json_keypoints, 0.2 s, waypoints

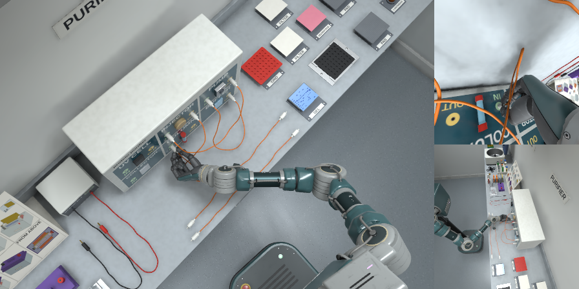R 656 9 72, 99 -5 -9, -4 63 -77, 4, tips 12 32 123, 21 51 123, 3 52 122, -10 41 66, -21 39 60. Base. Camera 292 161 1483, 20 -19 -96, -66 -76 1
{"arm": {"points": [536.6, 15.1, 82.7, 656.3, 1.2, 81.0, 655.5, 16.2, 62.6], "thumb": [12.5, 32.5, 123.0], "index": [20.7, 50.9, 122.9], "middle": [3.1, 51.5, 122.0], "ring": [-9.9, 40.6, 66.0], "little": [-21.5, 38.8, 59.7]}, "base": [0.0, 0.0, 0.000]}

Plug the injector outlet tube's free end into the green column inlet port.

{"arm": {"points": [543.1, 13.9, 86.6, 662.8, 0.9, 84.8, 662.3, 13.6, 69.3], "thumb": [18.0, 54.1, 118.0], "index": [20.8, 48.3, 123.1], "middle": [4.1, 51.7, 123.3], "ring": [-9.9, 40.7, 65.4], "little": [-21.1, 39.3, 59.3]}, "base": [-0.1, -0.1, -0.001]}
